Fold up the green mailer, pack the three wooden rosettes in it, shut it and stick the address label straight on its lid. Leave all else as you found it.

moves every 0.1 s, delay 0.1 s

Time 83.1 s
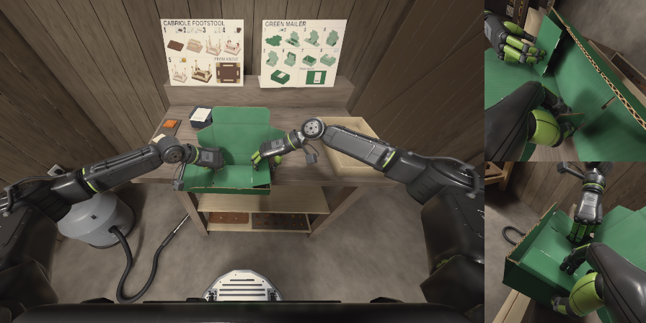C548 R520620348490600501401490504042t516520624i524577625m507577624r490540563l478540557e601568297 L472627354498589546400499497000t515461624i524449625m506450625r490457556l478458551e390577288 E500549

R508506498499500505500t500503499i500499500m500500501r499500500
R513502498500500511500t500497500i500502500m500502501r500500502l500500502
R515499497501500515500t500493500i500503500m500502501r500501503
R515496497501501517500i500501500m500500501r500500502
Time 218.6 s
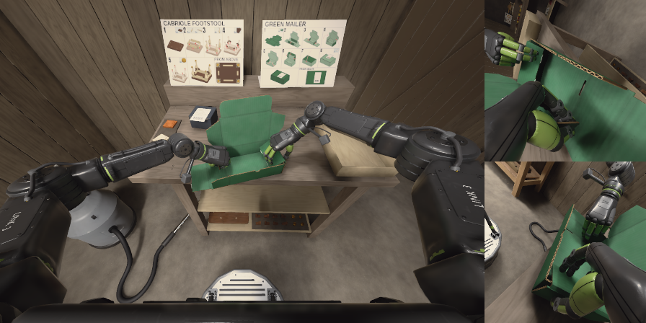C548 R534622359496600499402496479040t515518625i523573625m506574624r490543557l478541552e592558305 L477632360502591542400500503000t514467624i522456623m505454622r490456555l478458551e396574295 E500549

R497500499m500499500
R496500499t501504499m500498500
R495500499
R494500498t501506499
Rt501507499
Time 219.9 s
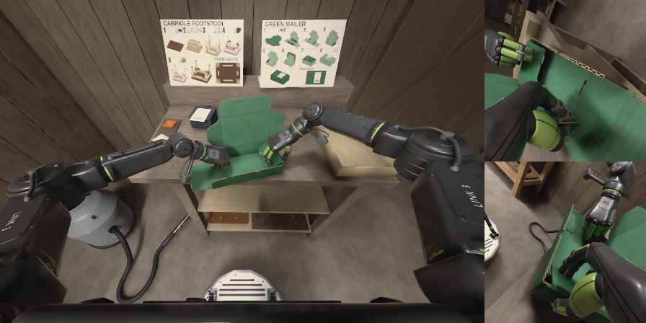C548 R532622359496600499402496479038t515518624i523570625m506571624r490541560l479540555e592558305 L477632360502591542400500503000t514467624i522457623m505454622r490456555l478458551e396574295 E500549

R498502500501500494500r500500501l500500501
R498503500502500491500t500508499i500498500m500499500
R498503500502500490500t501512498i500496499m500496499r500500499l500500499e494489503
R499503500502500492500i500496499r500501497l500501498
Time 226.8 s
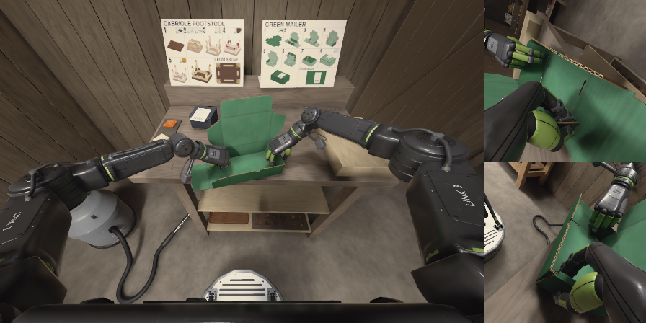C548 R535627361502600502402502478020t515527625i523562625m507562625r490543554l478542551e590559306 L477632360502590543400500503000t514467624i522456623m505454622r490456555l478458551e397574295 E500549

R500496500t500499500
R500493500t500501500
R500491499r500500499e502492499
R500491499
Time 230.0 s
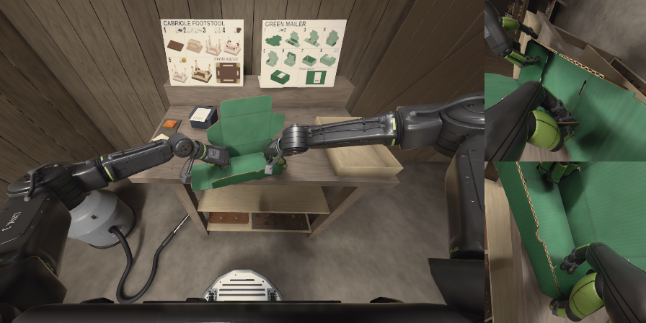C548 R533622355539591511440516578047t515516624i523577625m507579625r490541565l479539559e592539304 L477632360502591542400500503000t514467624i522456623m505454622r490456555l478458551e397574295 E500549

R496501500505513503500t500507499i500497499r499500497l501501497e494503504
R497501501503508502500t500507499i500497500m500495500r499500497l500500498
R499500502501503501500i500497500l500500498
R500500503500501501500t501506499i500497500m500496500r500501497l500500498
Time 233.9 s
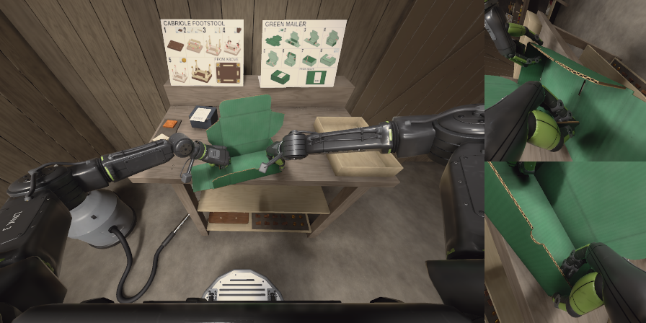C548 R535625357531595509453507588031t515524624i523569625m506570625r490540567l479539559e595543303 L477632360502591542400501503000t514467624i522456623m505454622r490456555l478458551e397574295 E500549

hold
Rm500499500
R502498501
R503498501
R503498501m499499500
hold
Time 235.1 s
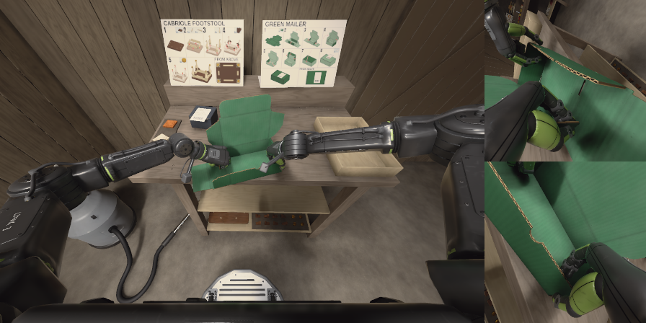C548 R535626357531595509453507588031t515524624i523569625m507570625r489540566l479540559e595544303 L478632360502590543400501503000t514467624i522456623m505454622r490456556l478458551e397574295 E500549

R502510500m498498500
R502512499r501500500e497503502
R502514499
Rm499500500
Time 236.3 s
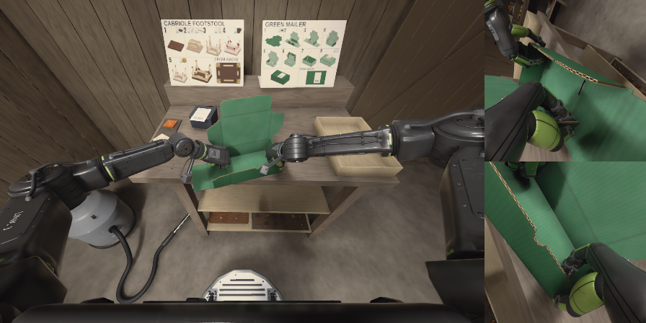C548 R533627357525596510452503587032t515523625i523569625m506571626r490540566l479540559e596545303 L478632360502590543400501503000t514467624i522456623m505454622r490456556l478458551e397574296 E500549

R502502499m500499499
R503496499
R503490500
R501488500t500495500i500506501m500506500
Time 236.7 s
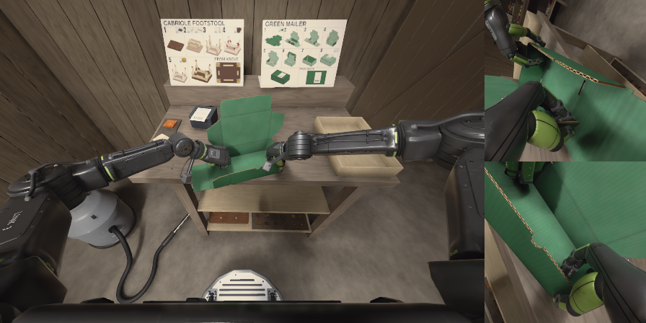C548 R533625356521598507452505587030t515525625i523569625m506570625r489540567l479540559e598544301 L477632360502591542400500503000t514467624i522456623m505454622r490456555l478458551e397574295 E500549

R500491499499501501500t500492500i500508501m500509500
R500494498m500509500r501500499
R500496498m499506500
R500498498t500498500
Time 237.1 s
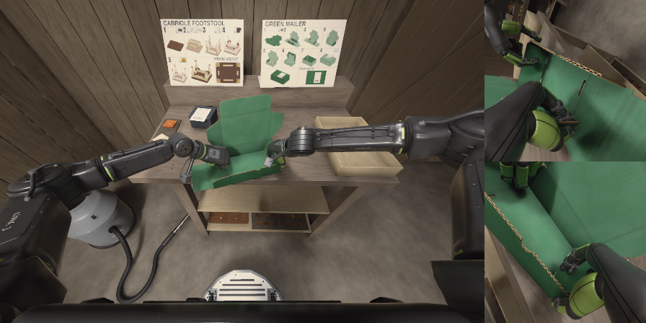C548 R533622356520598506452505588046t515517625i523577626m507580625r490540566l479540559e599543301 L477632360502591542400501503000t514467624i522456623m505454622r490456555l478458551e397574295 E500549

R500498497
R500498497
R500498499m500498500
Rm500497500
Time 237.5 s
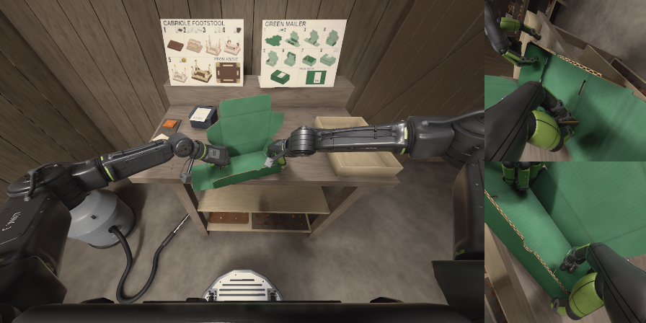C548 R533622355520598506452505588048t515516625i523577626m506582625r490540566l479540559e599542300 L477632360502591542400501503000t514467624i522456623m505454622r490456555l478458551e397574295 E500549

Rm500496500
hold
R500500499500500499500t500502500i500498500m500494500
R498502500502500494500t500504499i500497499m500498499
R495504500503500489500t501508499i500495499m500497499r500500497l500500498e481496512
R493506501504500487500t501509499i500495499m499497499e477496514
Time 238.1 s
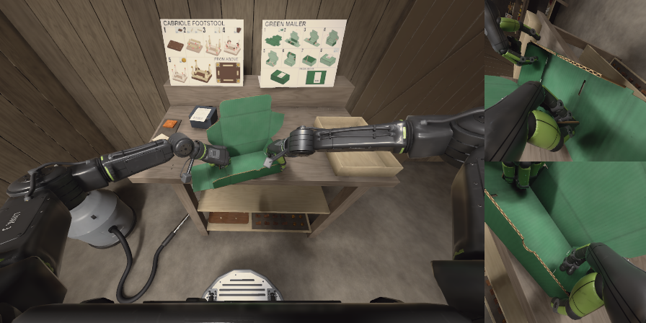C548 R533622355526596507452506588042t515519624i523575625m507577625r490540566l479540559e595542303 L477632360502591542400500503000t514467624i522456623m505454622r490456555l478458551e396574295 E500549

R494506501504500488500i500496500r500500497l500500497
R498506501502500492500t500506499i500496500m500497500r500500497
R503505502m500497500r500500497l501501498
R506505502t500506499i500497500m500497500r500500497l501501498
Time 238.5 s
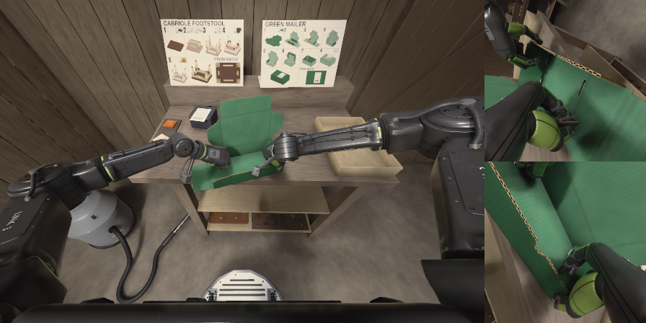C548 R532625356539591511453509588032t516525624i523569625m506573624r490540562l479540556e589542306 L478632360502591543400500503000t514467624i522456623m505454622r490456555l478458551e397574295 E500549

R507505502t500505499m500497500r500500497l500501498
R505503502499500503500t500505499i500498499l500500498
R504500502499500506500t500505499i500498499m500498500r500501497l500500498
R504497502499500505500i500498500m500498500l500501498
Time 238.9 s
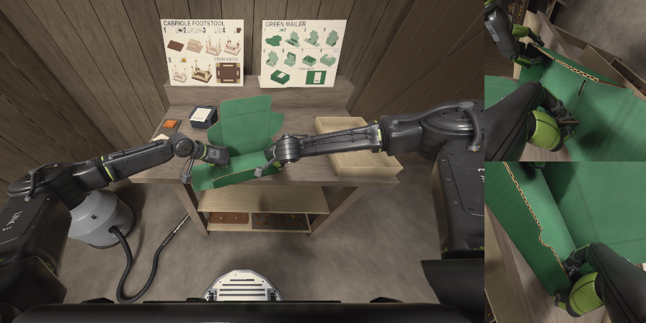C548 R534626357537592510453509588026t516528623i523566624m507571624r490540559l479541553e592543305 L477632360502591542400500503000t514467624i522456623m505454622r490456555l478458551e397574295 E500549

R503496501499500503500
R502495501499501502500t499504500r499501499l500501499
R502495501499501502500t499503500
Rt499501500r499501500
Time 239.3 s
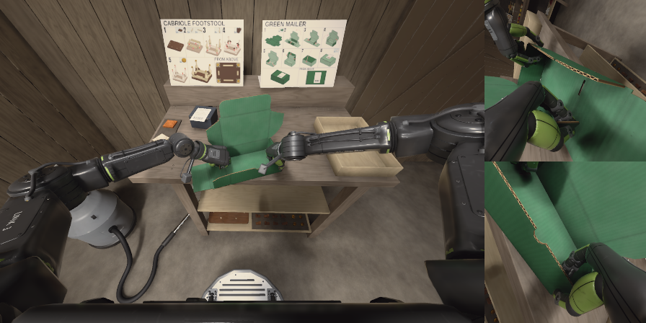C548 R535625356532594509453508588024t517530623i523565625m507571625r490542556l478542551e594543304 L478632360502591542400501503000t514467624i522456623m505454622r490456555l478458551e397574295 E500549

R501497501m499498500r500500502l501499501
Rt499499500i500501500r500500503l501499503
Rm499499500r500500504l501499503
Rt499499500r500499503l500499503
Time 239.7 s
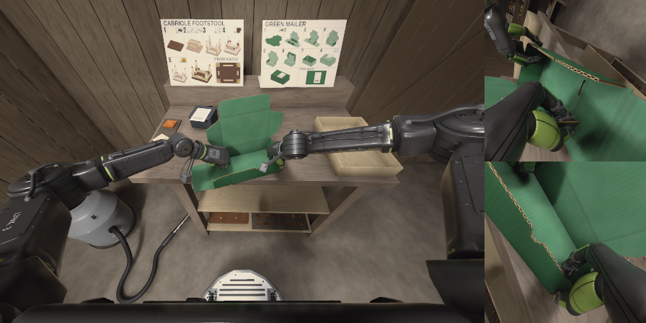C548 R535625357532594508453508588024t516529624i523565625m506571625r490542559l479541553e594543303 L477632360502591542400501503000t514467624i522456623m505454622r490456555l478458551e397574295 E500549

Rt499499500r500499503l500499503
R500500500t499497500i500503500
R500502500t499497501i500503501r500500502
R500504500t499496501i500503501m500499501r500500502l500500502
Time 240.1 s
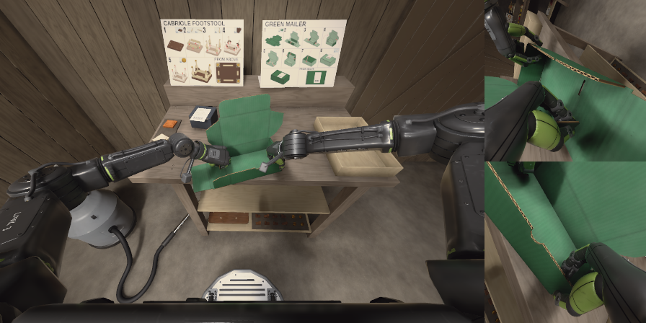C548 R535625357532594508453508588027t515527624i523567625m506570625r490541562l478540557e594543303 L477632360502591542400501503000t514467624i522456623m505454622r490456555l478458551e397574295 E500549

R500504500r500500503
R500503500500500500500t500499500r500500503l500500502
R500503500r500500504
Rr500500504
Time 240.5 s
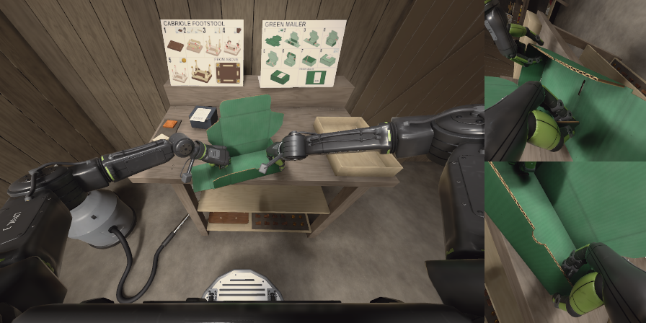C548 R535626357532594510453507588031t515524624i523569626m506569626r490540564l478540559e594544304 L477632360502591543400501503000t514467624i522456623m505454622r490456556l478458551e397574295 E500549

Rl501499501
hold
Rm500501500r500501502
R502505500r500501501
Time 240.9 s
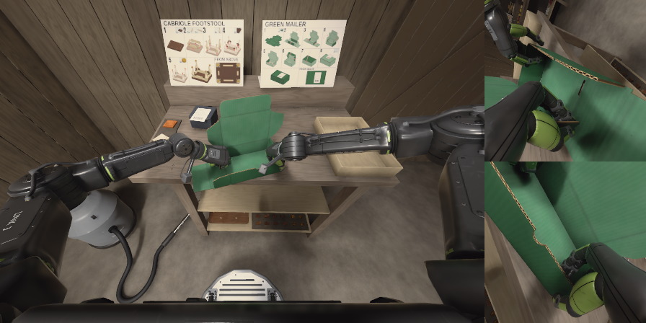C548 R535626357532594510453507588031t515524624i523569626m506569626r490539567l479539560e594544304 L478632360502591542400501503000t514467624i522456623m505454622r490456556l478458551e397574295 E500549

R502508500
R502510500m500501500
R503511500r500501500
R504513500
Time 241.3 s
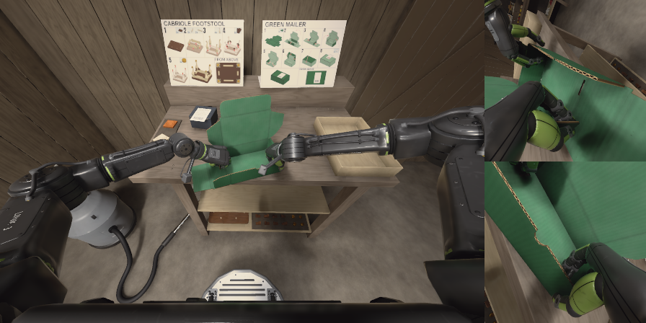C548 R534627357532594511452506588031t515524624i523569626m507570625r490540567l479539560e594545304 L478632360502590543400501503000t514467624i522456623m505454622r490456556l478458551e397574296 E500549

R505515499r499501500e499505501
R505515499r499501500e499504501
Rm500499500e500501500
hold
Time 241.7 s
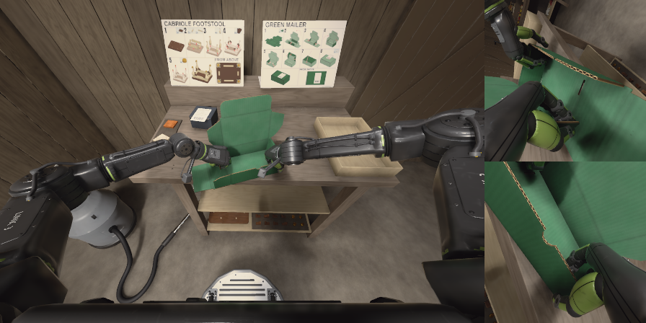C548 R534630357532594511452506587031t515524624i523569626m507570625r490541566l479539560e593546305 L478632360502591542400501503000t514467624i522456623m505454622r490456556l478458551e397574295 E500549

hold
R502502499499501499500
R497499498500501496500
R496496498
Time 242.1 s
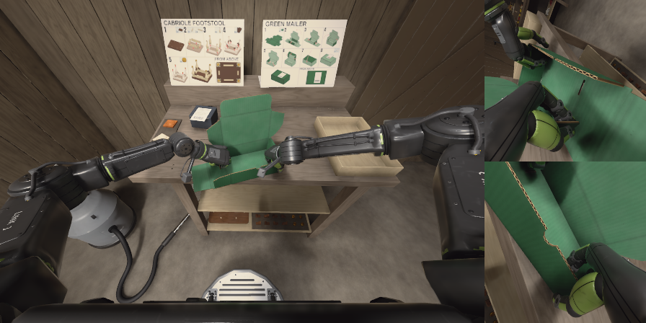C548 R534629357535593511453508588031t515524624i523569626m507570625r490541566l479539560e591545306 L478632360502591542400501503000t514467624i522456623m505454622r490456555l478458551e397574295 E500549

R497492498l500501500
R499490499r500499500
R499490500m499499500 L498511497
R500493500 L498508497
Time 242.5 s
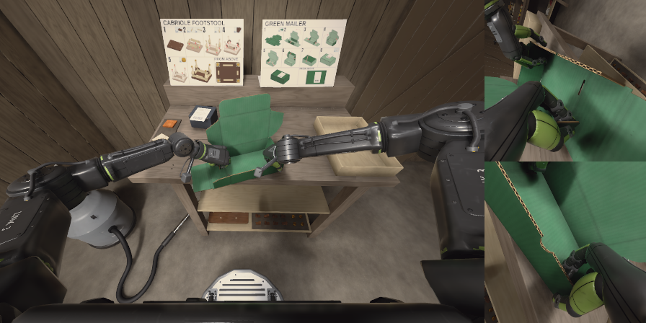C548 R533626356536593510453509588031t515524624i523569626m507570626r490540567l478540560e591543305 L477632360502591542400501503000t514467624i522456623m505454622r490456555l478458551e397574295 E500549

Rm499500499l500499500 L498505498
L499501498
L499498499
hold
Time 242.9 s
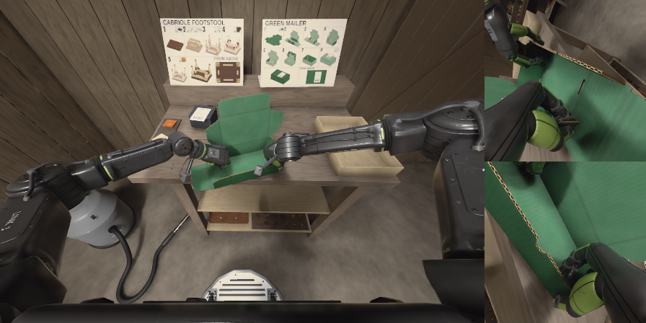C548 R533625356536593510453509588031t515524624i523569626m506570625r490540567l478539560e591542305 L477631359501591541400500503000t514466624i522456623m505454622r490456556l478458551e397573294 E500549

Rm500499500
hold
Rm500499501
hold
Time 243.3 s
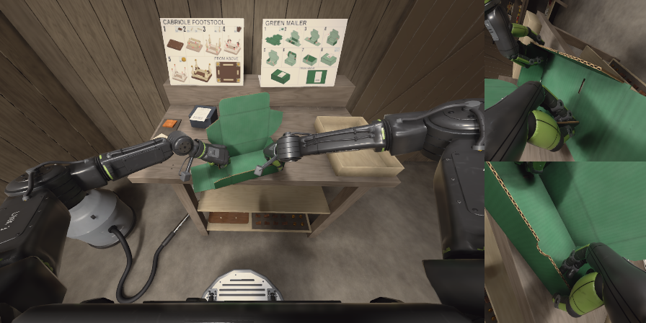C548 R533625355536593510453508588031t515524624i523569626m506570625r490540567l478539560e591542304 L477631359501591541400500503000t514466623i522455624m506454622r490456556l478458551e397573294 E500549

hold
Rm501499500
R501500498
hold
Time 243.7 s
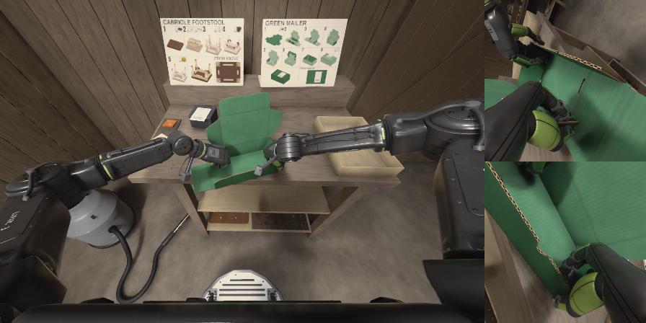C548 R533625355536593510453508588031t515524624i523569626m506569625r490540567l478539560e591542304 L477631359501591541400500503000t514466623i522455624m506454622r490456556l478458551e397573294 E500549

hold
R501499499m499500500
hold
L500501498
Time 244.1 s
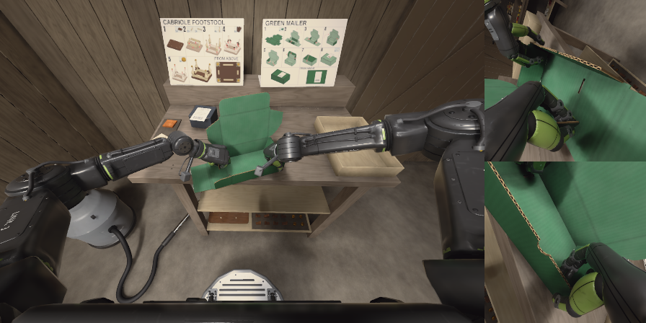C548 R533625355536593510453509588031t515524624i523569626m506570626r490540567l478539560e592542304 L477631359501591541400500503000t514466623i522455624m506454622r490456556l478458551e397573294 E500549

L500504498
L500506498
L499509498
L499510498
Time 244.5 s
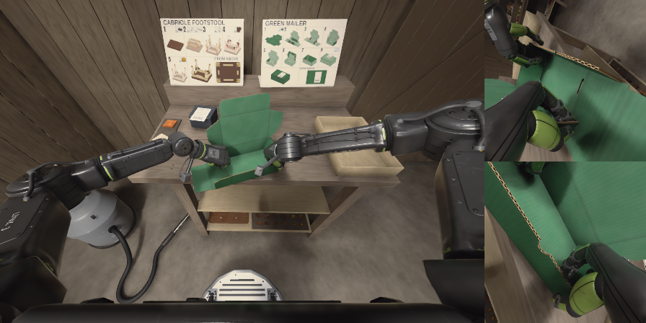C548 R533625355536593510453508588031t515524624i523569626m506570626r490540567l478539560e592542305 L477632359502591542400500504000t514466624i522456623m505454622r490456555l478458551e397574295 E500549

Rm500499499
hold
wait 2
R501498500500499499500t500498500i500503500m500503500
R502496500500497498500t500495500i500506500m500506500
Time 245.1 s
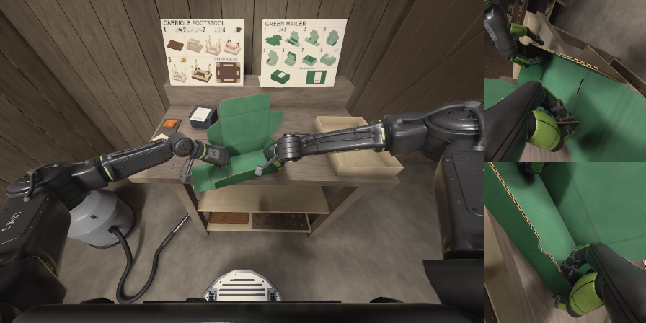C548 R533625356536593510453509588031t515524624i523569626m506570625r490540567l478539560e591542305 L477632360502591542400500503000t513466624i522456623m505454622r490456555l478458551e397574295 E500549

R503495501500496498500m500506500
R503496501500496498500t500495500i500505500m500507500
R503496501500496498500m500506501
R503495501499495498500
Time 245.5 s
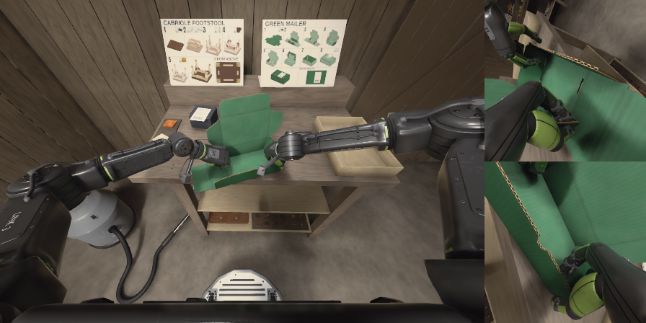C548 R534624356538592512448510585044t515518624i523576626m507577625r490540567l478539560e592540304 L477632360502591542400500503000t513466624i522456623m505454622r490456555l478458551e397574295 E500549

R504495501497491498500
R504496502495488498500t500497500i500503500m499504500
R505496503494486498500m499503500
R505496503494485498500
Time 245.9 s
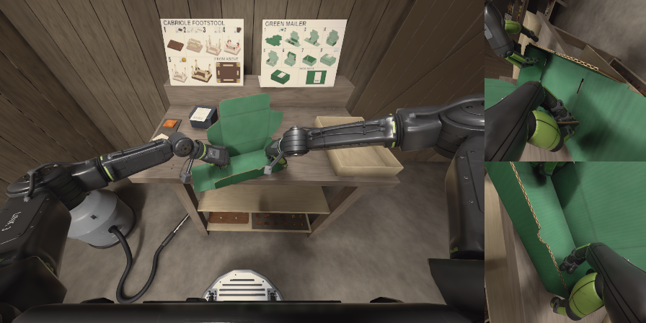C548 R536622357539591513436516575050t515516624i523578626m507582625r490540567l478539560e594537303 L477632360502591542400500503000t513467624i522456623m505454622r490456555l478458551e397574295 E500549

R503496504493485498500m499500500
R502497505493484499500t500499500m499499500e503502499
R503498505493484499500e504505499
R504498504493484499500t500502500i500498500m500496500
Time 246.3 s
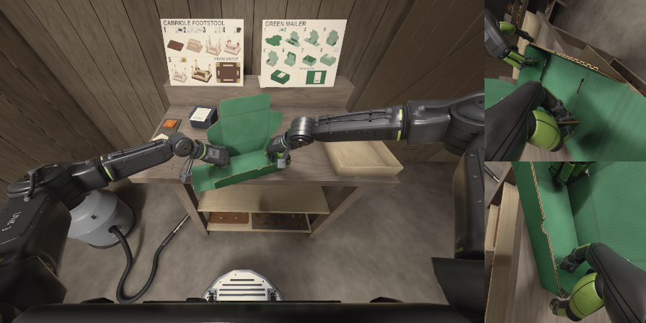C548 R537621359538592513421525556052t515514624i523580626m506583625r490540567l478539560e595538302 L477632360502591542400500503000t513467624i522456623m505454622r490456555l478458551e397574295 E500549

R502498504493483500500t500504500m500498500r500500499l501500499
R501499505493483501500t501509499i500496499m500496499r500500497l501501498
R501500505493483502500t501509499i500496499m500497499l501501497
R501500505492483502500t500505500r500500497
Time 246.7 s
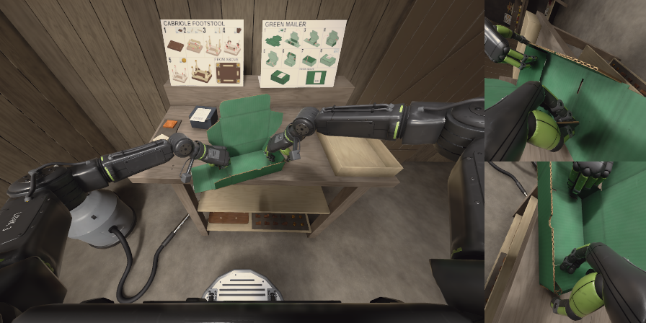C548 R538621361534593512409529531043t515520624i523576625m506580625r490540565l479539558e595542303 L477632360501591542400500503000t513467624i522456623m505454622r490456555l478458551e397574295 E500549

R501501504493483504500t500501500i500499500r500500497l500500498
R500503504493484507500r500500497l500500498
R500503504493484508500l500500498
R500503503493484508500r500501498l500501498
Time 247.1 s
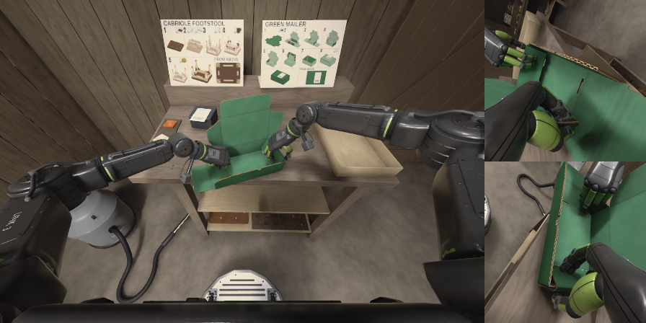C548 R537622362523597508403523504039t515523624i523575625m506578624r490540561l478540555e593550304 L477632360501591542400500503000t513467624i522456623m505454622r490456555l478458551e397574295 E500549

R499503503495486507500
R499503503496487506500
R499502502496487506500r500501499
R499502502497489505500t500504499i500497500m500496500
